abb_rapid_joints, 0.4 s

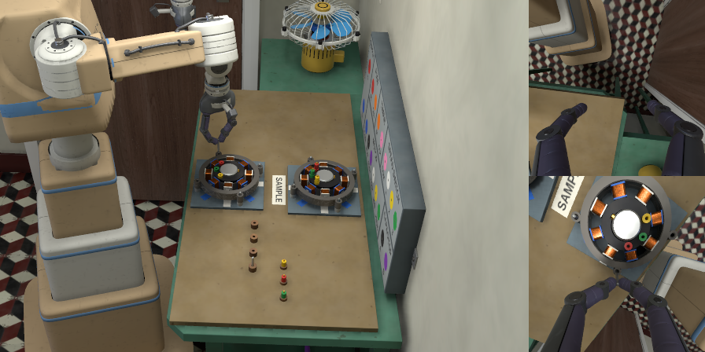R joints 92 -2 -115 85 -65 3 -15, 362 -67 925, 0 -1 -100, -97 -22 0, 1, tips 0 -8 147, 0 9 147. L joints 104 39 -117 117 -69 1 69, 342 272 986, 0 0 -100, 12 99 0, 89, tips 0 53 146, 0 -52 147. Torso joints 605. Base. Camera 61 -1450 2049, 22 72 -66, 96 -27 3
T_ROB_R: MoveAbsJ [92.0,-2.0,-115.5,85.5,-64.9,3.3,-15.0], vmax, fine, tool0;
T_ROB_R: g_MoveTo 0.6;
T_ROB_R: Set_thumb [0.0,-8.1,146.5];
T_ROB_R: Set_index [0.0,9.0,147.0];
T_ROB_L: MoveAbsJ [104.2,38.8,-117.1,116.8,-68.8,1.3,68.9], vmax, fine, tool0;
T_ROB_L: g_MoveTo 89.1;
T_ROB_L: Set_thumb [0.0,53.2,146.4];
T_ROB_L: Set_index [0.0,-52.4,146.9];
Set_torso [605.2];
Set_base [0.0,0.0,0.0];

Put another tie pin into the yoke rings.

T_ROB_R: MoveAbsJ [92.1,-1.4,-115.5,86.2,-64.9,3.0,-14.8], vmax, fine, tool0;
T_ROB_R: g_MoveTo 0.0;
T_ROB_R: Set_thumb [0.0,-0.5,142.8];
T_ROB_R: Set_index [0.0,-1.6,142.5];
T_ROB_L: g_MoveTo 88.9;
T_ROB_L: Set_thumb [0.0,54.2,146.2];
T_ROB_L: Set_index [0.0,-52.1,147.0];
